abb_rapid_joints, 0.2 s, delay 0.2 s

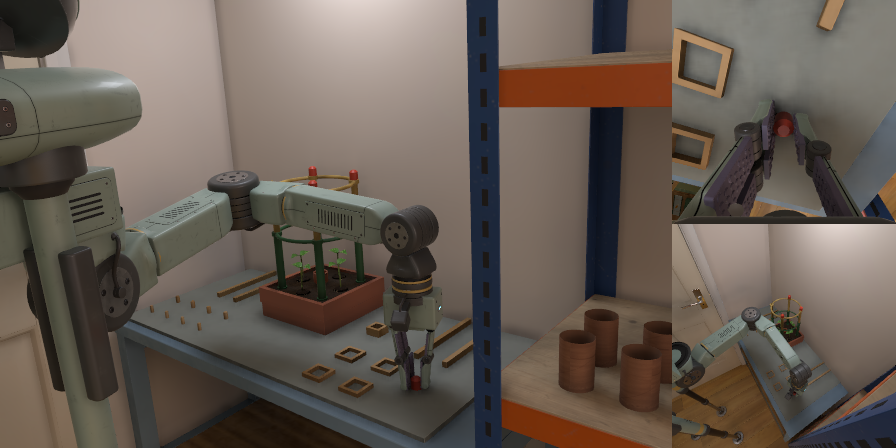R joints -8 97 92 109 84 85 72, 552 -347 32, -1 0 -100, 13 -99 0, 17. Torso joints 618. Base. Camera -314 -734 543, 83 50 -25, 49 -87 -7
MoveAbsJ [-7.8,97.2,92.1,108.7,83.6,85.5,71.7], vmax, fine, tool0;
g_MoveTo 16.5;
Set_torso [618.2];
Set_base [0.0,0.0,0.0];

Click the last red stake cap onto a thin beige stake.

MoveAbsJ [-7.8,97.6,91.7,108.7,83.0,85.9,71.8], vmax, fine, tool0;
g_MoveTo 0.0;
Set_base [-0.1,0.0,0.0];
